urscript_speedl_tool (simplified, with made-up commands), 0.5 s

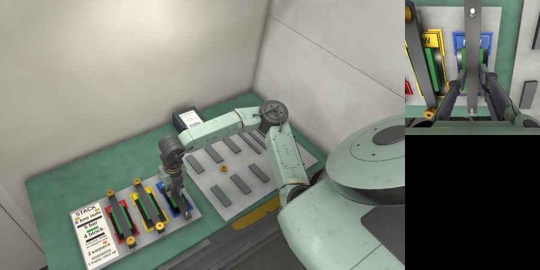R -70 966 607, 0 100 0, 86 0 50, 26. Base. Camera 1021, 3 73 68, 100 -4 0

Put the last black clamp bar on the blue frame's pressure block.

speedl(in_tool([0.000, -0.001, 0.002, 0.00, 0.00, 0.00]), a=5)
rq_move(168)
set_base([0.000, 0.000, 0.000])
